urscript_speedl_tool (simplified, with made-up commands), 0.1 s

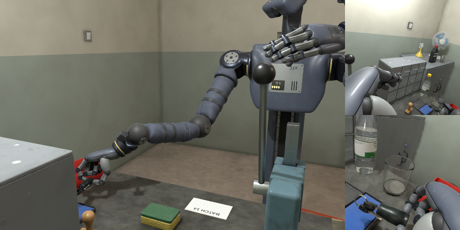R -268 420 835, -26 88 -40, -96 -19 20, 8, tips 18 30 106, 18 63 108, 6 45 63, -10 41 57, -22 41 52. L 257 22 695, -68 57 45, 69 29 66, 96, tips 15 12 123, 21 -106 124, 4 -106 125, -13 -107 122, -28 -104 102. Camera 473, 0 23 97, 100 1 0

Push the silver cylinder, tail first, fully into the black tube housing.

right: speedl(in_tool([-0.015, -0.126, -0.061, 0.37, 0.08, -0.62]), a=5)
right: rq_move(255)
right: set_thumb([0.000, 0.000, 0.000])
right: set_index([0.000, 0.000, 0.000])
right: set_middle([0.000, 0.000, 0.000])
right: set_ring([0.000, 0.000, 0.000])
right: set_little([0.000, 0.000, 0.000])
left: speedl(in_tool([0.000, 0.000, 0.000, 0.00, 0.00, 0.00]), a=5)
left: rq_move(0)
left: set_thumb([0.000, 0.000, 0.000])
left: set_index([0.000, 0.000, 0.000])
left: set_middle([0.000, 0.000, 0.000])
left: set_ring([0.000, 0.000, 0.000])
left: set_little([0.000, 0.000, 0.000])
